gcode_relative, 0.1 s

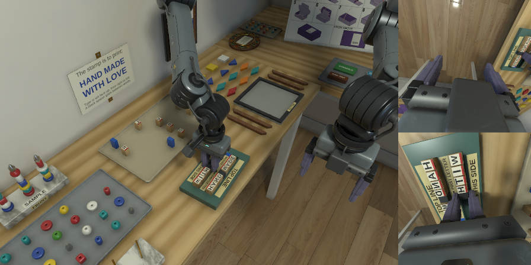R 323 -61 36, 0 0 -100, 8 -100 0, 21. L 330 240 216, 0 0 -100, 0 -100 0, 94. Base. Camera 778 247 725, -56 -43 -71, -60 80 -1

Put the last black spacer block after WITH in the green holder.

T1 G91 G1 X0.0 Y0.0 Z0.0 A0.0 B0.0 C0.0 S29.8
